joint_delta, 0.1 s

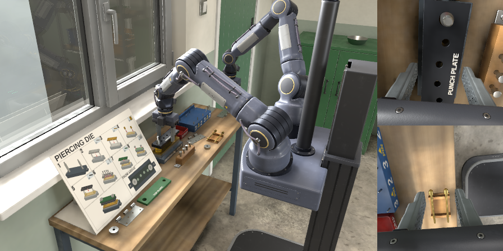R joints 28 24 12 111 -35 44 -81, 401 -339 172, 0 0 -100, -100 1 0, 40. L joints -18 69 2 67 -27 53 -53, 564 -1 87, 0 0 -100, -100 1 0, 61. Torso joints 541. Base. Camera -135 1178 862, 39 -79 -46, -89 -45 1

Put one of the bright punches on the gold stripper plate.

L498492502502502508500500 B500500500
